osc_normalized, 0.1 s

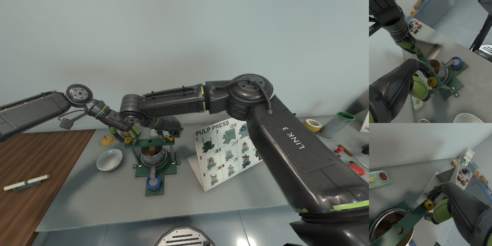R 455 27 224, 0 0 -100, 46 -89 0, 36, tips 14 21 124, 23 72 125, 6 73 125, -10 40 66, -21 39 60. L 453 204 221, -1 0 -100, 13 99 0, 36, tips 15 -21 124, 24 -72 125, 7 -73 125, -10 -40 66, -22 -39 59. Base. Camera 107 -4 624, 73 -6 -68, -8 -100 0

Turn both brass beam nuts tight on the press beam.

[0.000, 0.000, 0.000, -0.001, 0.003, 0.293, 0.25, 0.000, 0.000, 0.000, 0.000, 0.000, 0.000, 0.000, 0.000, 0.000, 0.000, 0.000, 0.000, 0.000, 0.000, 0.000, -0.001, -0.003, 0.003, 0.003, 0.005, 0.272, 0.25, 0.000, 0.000, 0.000, 0.000, 0.000, 0.000, 0.000, 0.000, 0.000, 0.000, 0.000, 0.000, 0.000, 0.000, 0.000, 0.000, 0.000, 0.000]
